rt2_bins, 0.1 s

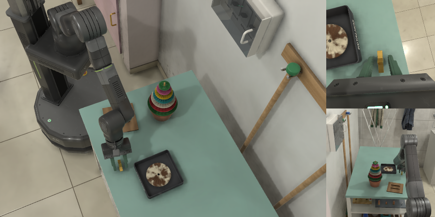R 573 -451 36, 31 -34 -89, -75 -67 0, 36. Base. Camera 887 -887 1454, -17 47 -87, 91 42 5

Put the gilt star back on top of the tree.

0 129 128 128 128 128 128 236 128 128 128
